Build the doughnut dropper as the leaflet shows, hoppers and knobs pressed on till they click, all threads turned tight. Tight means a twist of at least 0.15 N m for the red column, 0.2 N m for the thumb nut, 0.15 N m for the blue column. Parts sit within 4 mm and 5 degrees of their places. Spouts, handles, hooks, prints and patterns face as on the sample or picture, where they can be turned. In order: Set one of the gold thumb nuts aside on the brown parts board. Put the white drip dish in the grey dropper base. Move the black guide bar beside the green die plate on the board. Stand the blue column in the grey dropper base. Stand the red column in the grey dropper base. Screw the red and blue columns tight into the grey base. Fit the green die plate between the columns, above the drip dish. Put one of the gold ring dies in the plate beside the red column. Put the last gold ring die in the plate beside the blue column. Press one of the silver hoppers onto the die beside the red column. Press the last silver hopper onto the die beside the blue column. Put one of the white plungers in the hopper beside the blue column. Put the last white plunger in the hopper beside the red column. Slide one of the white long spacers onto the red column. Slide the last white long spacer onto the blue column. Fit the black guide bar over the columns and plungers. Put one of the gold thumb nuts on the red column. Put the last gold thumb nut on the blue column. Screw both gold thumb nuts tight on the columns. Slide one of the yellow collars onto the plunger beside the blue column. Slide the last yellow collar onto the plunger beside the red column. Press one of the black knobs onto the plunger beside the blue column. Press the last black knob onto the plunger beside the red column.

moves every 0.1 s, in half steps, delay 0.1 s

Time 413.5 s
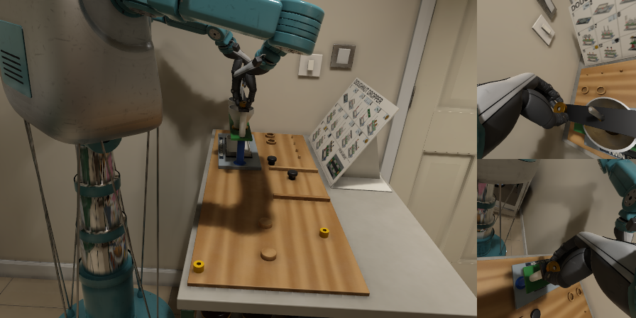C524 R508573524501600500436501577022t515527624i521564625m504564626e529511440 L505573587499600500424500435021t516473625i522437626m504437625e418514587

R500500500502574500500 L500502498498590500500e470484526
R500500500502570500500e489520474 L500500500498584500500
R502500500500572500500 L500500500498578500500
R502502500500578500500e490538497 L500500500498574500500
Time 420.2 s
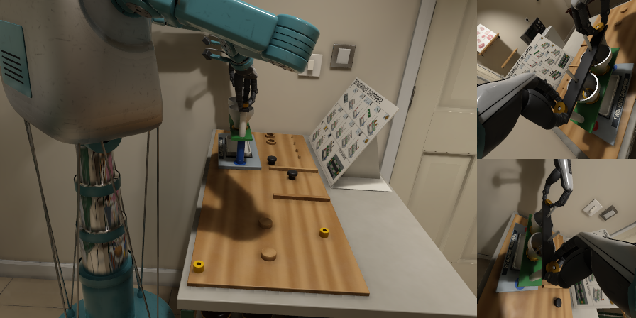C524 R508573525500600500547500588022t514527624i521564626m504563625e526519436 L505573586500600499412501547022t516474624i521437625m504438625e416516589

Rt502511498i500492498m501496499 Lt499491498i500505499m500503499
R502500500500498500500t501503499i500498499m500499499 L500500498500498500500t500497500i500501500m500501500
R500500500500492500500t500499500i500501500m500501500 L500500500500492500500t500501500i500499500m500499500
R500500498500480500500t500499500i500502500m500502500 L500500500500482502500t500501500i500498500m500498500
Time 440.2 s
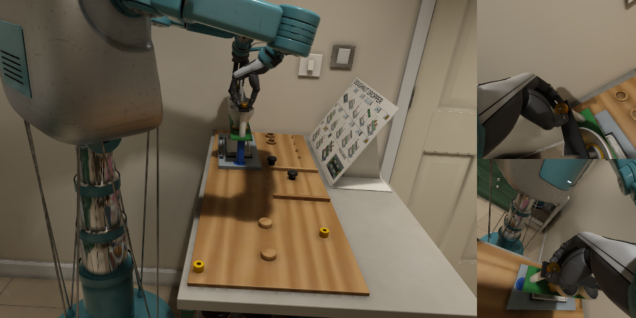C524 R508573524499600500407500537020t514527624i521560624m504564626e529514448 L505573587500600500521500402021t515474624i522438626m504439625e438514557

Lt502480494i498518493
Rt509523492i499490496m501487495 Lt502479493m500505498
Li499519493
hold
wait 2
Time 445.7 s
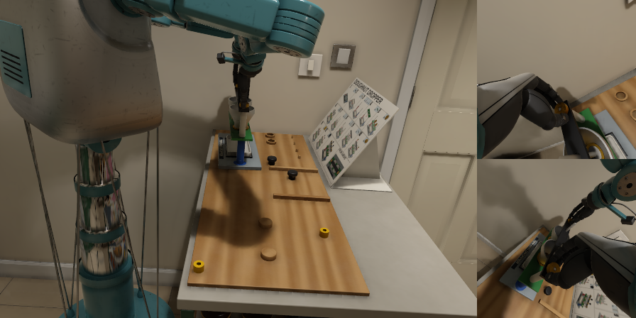C524 R507573525500600500499500600021t513526624i522560625m504564626e527511432 L505573587500600500520500402021t515474624i520437626m504439626e438514556

Rt512525492
hold
hold
R508500499498510500500
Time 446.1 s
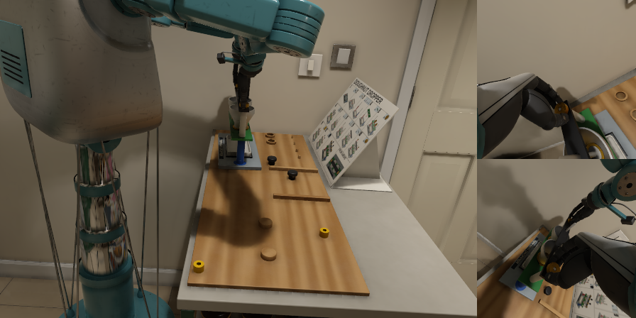C524 R507573525499600500499500600020t517527624i522559625m504564626e527511432 L505573587500600500520500402021t515474624i520437626m504439626e438514556

R508500499498518498500t501519493i498491496m500486494
R510500497500522498500t497516494m500485494 Lt502482495i500516494
R510500497500520498500 Lt502480494i500518493m500503499
R513498496498514498500t492510497i500492497m501491497 Lt502478493i500519492m500504498
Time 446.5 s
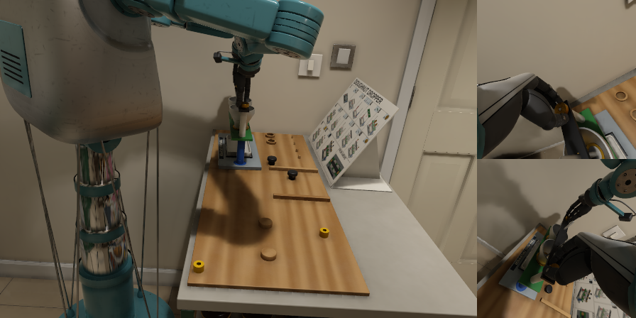C524 R507573526499600501508500600006t526538621i521557624m503563625e527512432 L505573587501600500520500402021t515475624i521438626m504439626e438514556

Rt492509498i500491497m501490497 Lm500503499
Rt493509497i500491497m501489496
R511500493t493510497i499490497m501488496
Rt493510496i499489496m501486495
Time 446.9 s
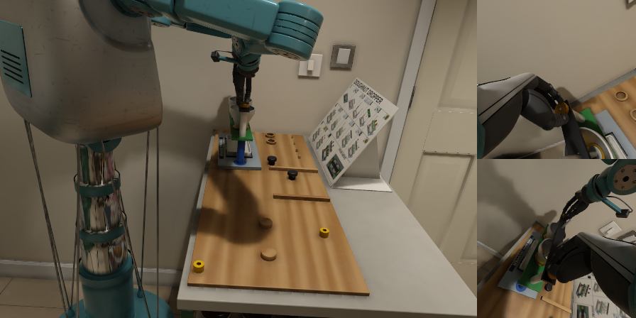C524 R507573526499600500514500599001t525543621i521555624m503562626e527513433 L505573587500600500521500402020t516475624i523439625m504440625e438514556

hold
Rt493511495i499489495
hold
hold
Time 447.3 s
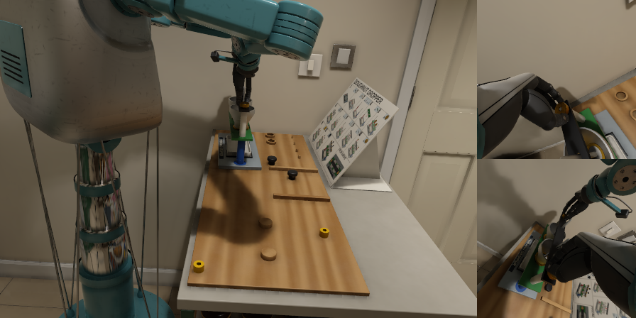C524 R507573526500600500514500599000t526543621i521554624m503562627e527513433 L505573587500600500521500402020t516475624i523439625m504440625e438514556

L502500498500516500500
L502500498500530500500
L502500498500536502500
L502500498500538502500
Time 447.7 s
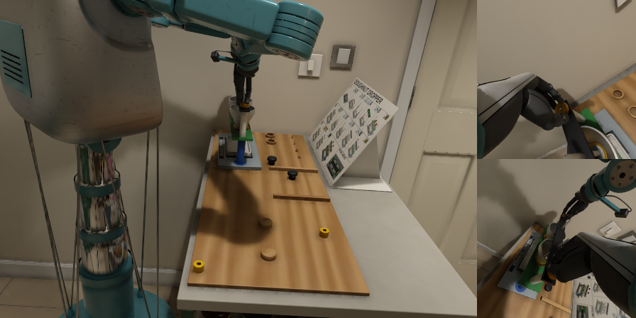C524 R507573526500600501514500599000t526543621i521554624m503562627e527513433 L505573587501600500510500401020t516474624i523438625m504440625e435515563

L503500496500534500500
L503500496500528500500
L501500496500524500500
L503500496500524500500
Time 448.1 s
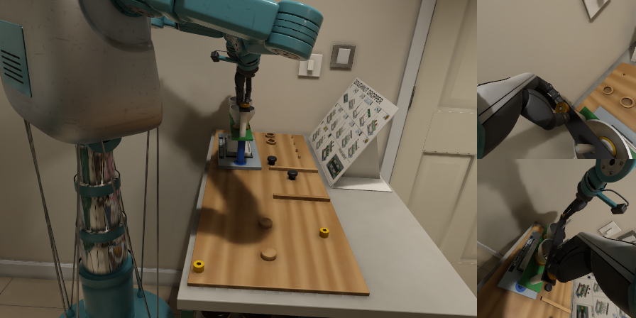C524 R507573526500600500514500599000t526543621i521554624m503562627e527513433 L505573587500600500484500401020t518474624i523438625m504440625e428517574

L503500496500524500500t498478494i497520492
L503500496500524500500
L503500496498524500500
L502500498498524500500
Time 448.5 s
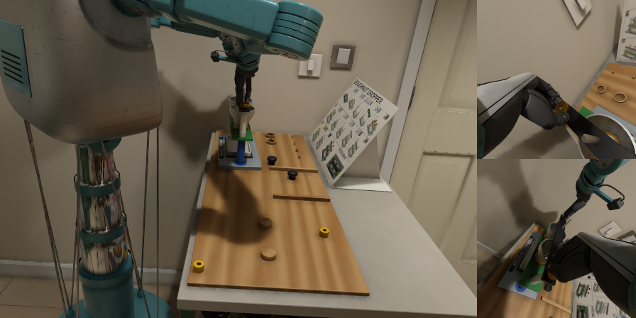C524 R507573526500600500514500599000t526543621i521554624m503562627e527513433 L505573587500600501469501405020t518474624i521437625m504440625e426517578

L500500498500526500500e485496524
L501500496500526502500
L503500496500524502500t496479493i500521492m501501500
L503500496500522500500
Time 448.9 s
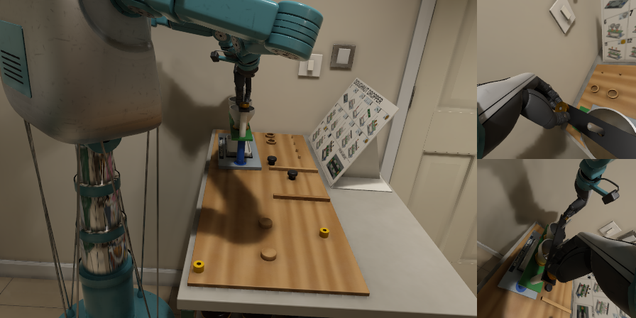C524 R507573526499600500514500599000t526543621i521554624m503562627e527513433 L505573587500600500453500412020t519473624i520437625m504440625e422517582

L503500496500518500500t494480493
L503500496500514500500
L503500496500510500500
L503500496500508500500
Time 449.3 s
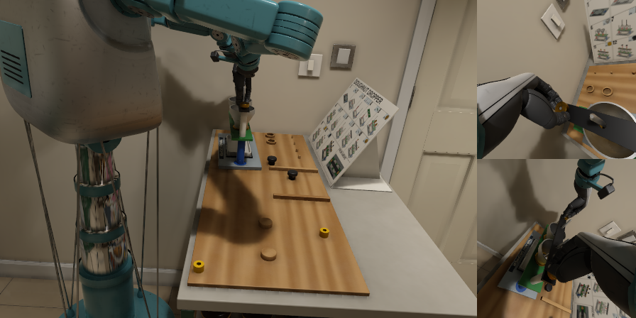C524 R507573526500600500514500599000t526543621i521554624m503562627e527513433 L505573587500600500442500419020t519473624i520436626m504440626e420517585

L501500496500508500500t493480493
L500500498500510500500
L502500498500510500500
L503500496500508500500
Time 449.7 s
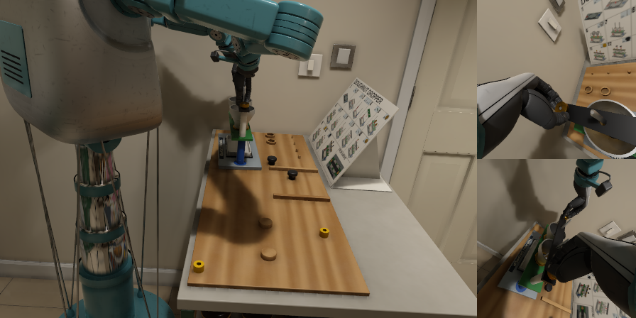C524 R507573526500600500514500599000t526543621i521554624m503562627e527513433 L505573587500600501436501423020t518473624i520436626m504440626e418517586

L503500496498508500500t493480493m500502499
L500500498498510500500
L500500498500510500500
L502500498500510502500
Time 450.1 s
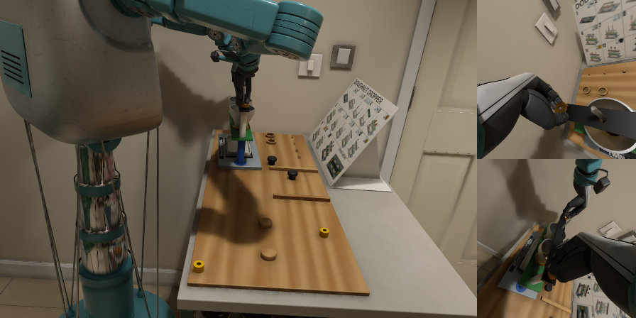C524 R507573526499600500514500599000t526543621i521554624m503561627e527513433 L505573587501600500433500426020t517473624i520436626m504440626e417517587

L503500496500516502500
L501500496500522500500
L501500496500524500500e486492514
L501500496500524500500t493480494
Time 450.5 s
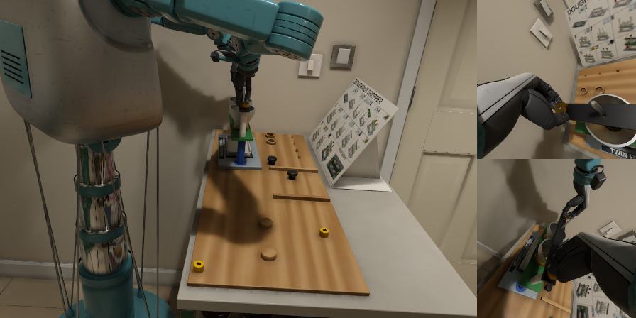C524 R507573526499600500514500599000t526543621i521554624m503561627e527513433 L505573587500600500425500434020t516473624i520436626m504440626e416517588

L503500496500526500500
R502500498500500500500 L502500498500498500500
hold
hold
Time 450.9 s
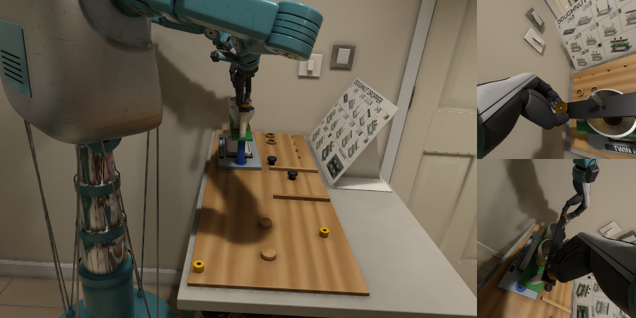C524 R506573526500600501514500599000t525543621i521553623m503561627e527513433 L505573587500600500419500441020t516473624i519436626m504440625e414516590

hold
hold
Rt493511496m502487495 L501500496500510502500
L501500494500518502500
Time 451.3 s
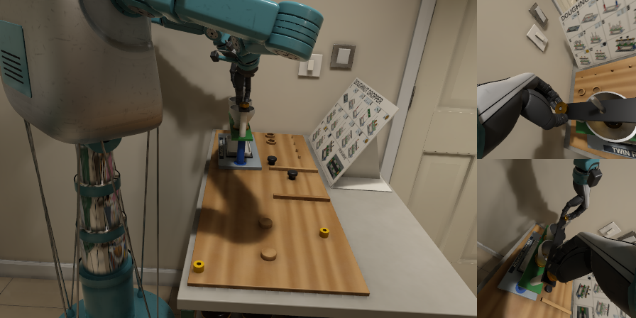C524 R506573526499600501513499599000t525544620i521553623m503560626e527513433 L505573587500600500421500439021t514474624i520437626m504440626e415516590

Ri499490496 L501500494500522500500
L499500494500524500500
Rt493510496m500487495 L501500494500524500500
Ri500489496 L501500494500524500500
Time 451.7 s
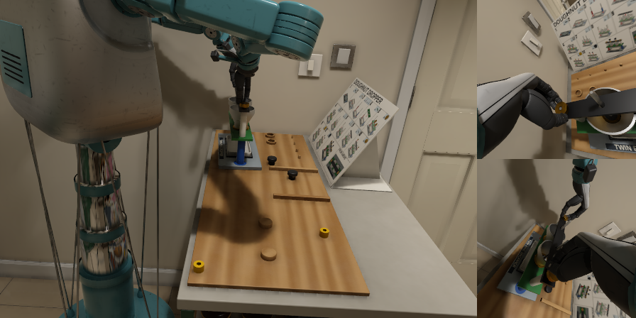C524 R506573527499600501513499599000t525545620i520553623m504559627e527513433 L505573587500600500414500449021t514474624i519436626m504440626e413516591

Rt493511496 L501500494500518500500
L501500494500514500500
Rt493512495i499488495m502487494 L501500494498512500500
Rm502486494 L501500494498510500500
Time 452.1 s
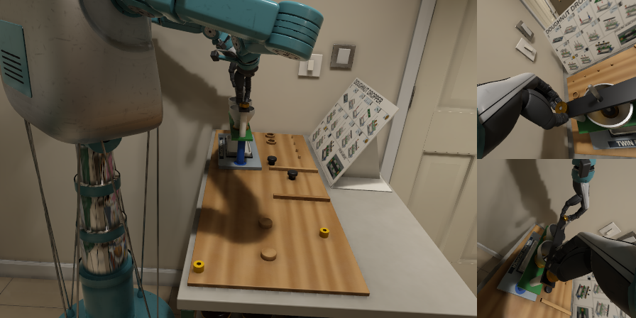C524 R506573527499600501513499599000t525545621i521553624m503558627e527513433 L505573587500600501408500461021t515474624i519436626m504440625e411516592

Ri499487495 L501500494500510500500
L501500492500510500500
hold
Rt494513495
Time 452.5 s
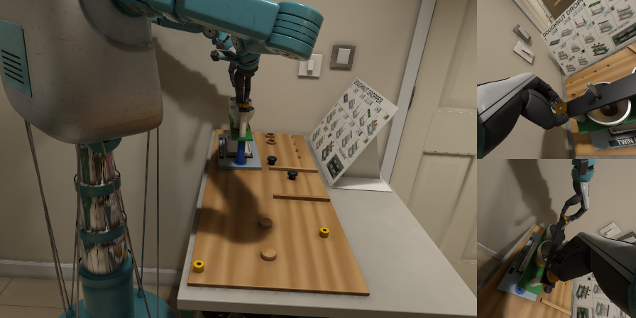C524 R506573527499600501513499599000t525545621i519552624m503558627e527513433 L505573587500600500406500465021t515474624i519436626m504440625e411516592

hold
hold
Ri500487494m501486493
Lt493479493m500501500
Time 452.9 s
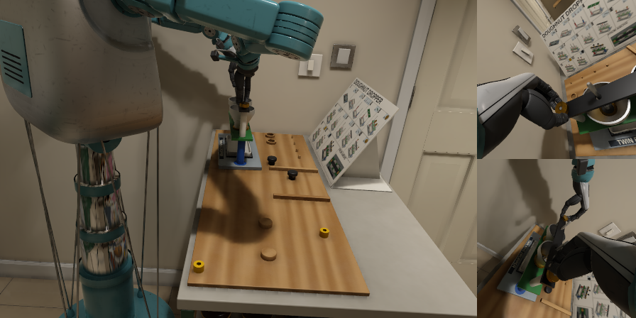C524 R506573527499600501513499599000t525545622i519552625m503558627e527513433 L505573587500600500406500465021t515474624i519436626m504440626e411516592

Rt493514494
hold
hold
R500500498500500500500m502485494
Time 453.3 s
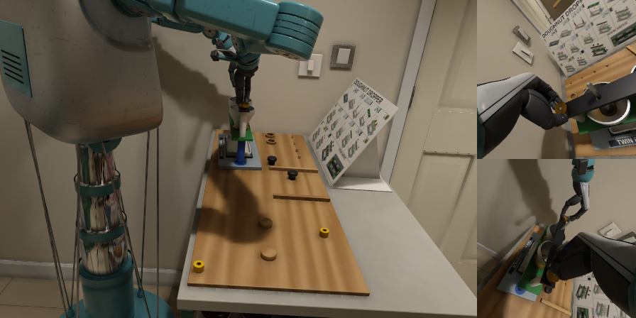C524 R506573527499600501513499599000t524545622i518552624m503558627e527513433 L505573587500600500406500465021t514474624i519436626m504440626e411516592

hold
hold
Ri502485494
hold
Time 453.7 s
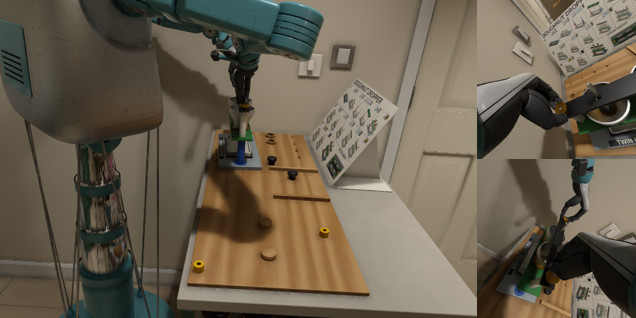C524 R506572528499600502513498599000t523546622i518553625m504555627e527513434 L505573587500600500406500465021t513474624i519436626m504440626e411516592

R501502490t495513494i500485494 Lt496484495i501518494
R502504488t494505497i496491496m500494496 Lt498494498i501507498m500501500
R504506484496500499500t492489501i497504499m500507498 L499498496t500501500i500499500m500499500
R504506484496494499500t492476502i500518500m500516498 Lt500501500i499499500
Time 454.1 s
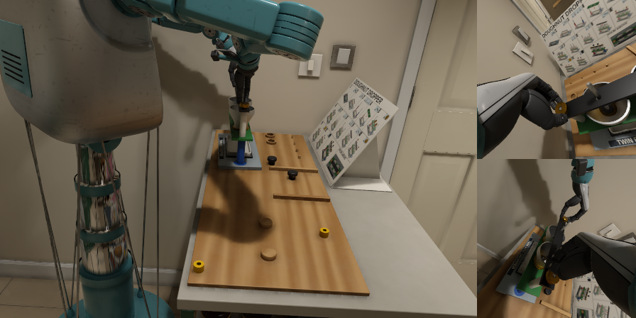C524 R506572528499600502513498599000t523546621i521554626m504555627e527513434 L505573587500600500406500465021t514474624i520436626m504440626e411516592

R504504486498486500500t491472504i501518501m500515499 L501498494500500502500t500502500i499499500m500498500
R506504487498468498500t490468505i500514501m500513500 Lt500502500i500499500m500497500
R508506487498450498500t488468504m500505500 Lt500505500i500496499m500494499
R507504495500440500500t489479501 Lt501509500i501490499m501484499
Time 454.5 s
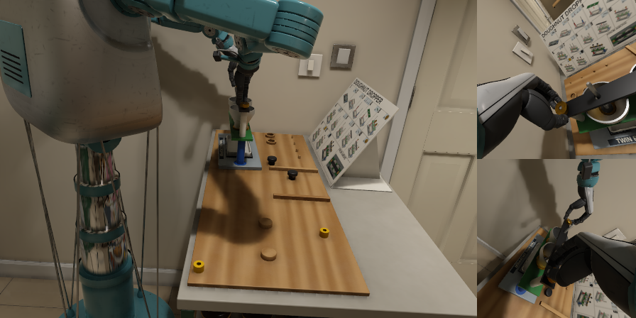C524 R506573526500600500495500600035t518523624i521572626m504572626e527511432 L505573586499600500406500466027t514476624i519432626m503436626e411516592

R502500500500442500500t498498500 Li502489499m501483498
R498500502500462500500t502507500i500500499 Lt501504500i502493500m501489499
Rt504511500i500499499 Li501499500m500498500
Lm500503500
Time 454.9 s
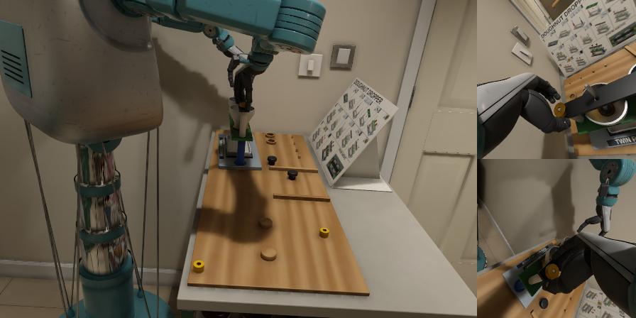C524 R507573526499600501464499593044t512514624i521573626m504572625e528510434 L505573586499600500406499466047t515484624i521422625m504420625e411516592

R500500498500500500500 Li500501500m500503501
hold
hold
Rt500502500
hold
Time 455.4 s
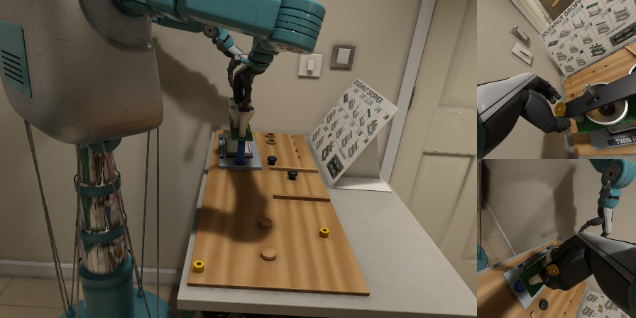C524 R507573525499600501463499593037t515521624i521572625m504572625e528510434 L505573586499600500406499466045t515483624i521423625m504423626e411516592

Rt501502500
Rt501502500
L498500500
Rt501503500
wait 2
R502500498
R506502497
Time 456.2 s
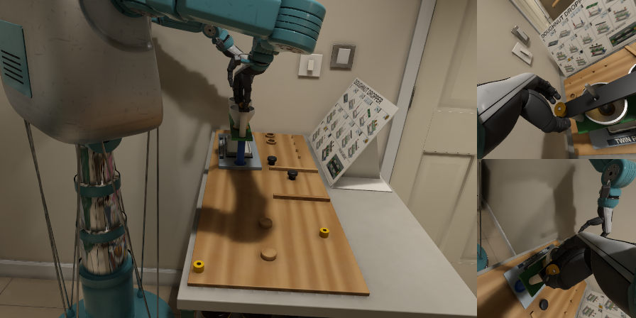C524 R507573525499600501463499593036t515521625i521572625m504572625e528510434 L505573586499600500406499466045t515483624i521423625m504423626e411516592

R509502495498498498500
R507502495
Rt499499500
hold
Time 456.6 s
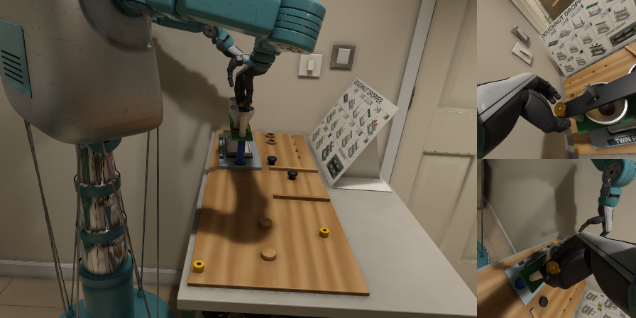C524 R508573524500600500462500592034t516523624i521572625m504572625e528510434 L505573586499600500406499466045t515483624i521423625m504423626e411516592

R500500500
Rt500499500
Rt500503500i500498500m500497500
Rt500505500i500496500m500495500
Ri500496500m500495500
Rt500505500i500496500m500495500
Rt500502500i500496500m500495500
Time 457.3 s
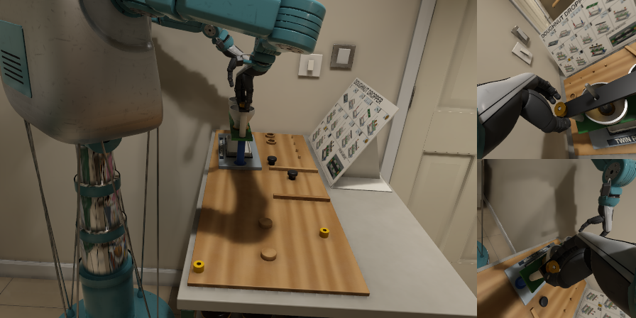C524 R508573524500600500462500592028t515526624i521569625m504568625e528510433 L505573586499600500406499466045t515483624i521423625m504423626e411516592

Rt500499500i500496500m500495500
Ri500495500m500499500
Rt500507498i500498499m500498499
Rt501517496i500493498m500496498
Rt502523493i499490496m500493497
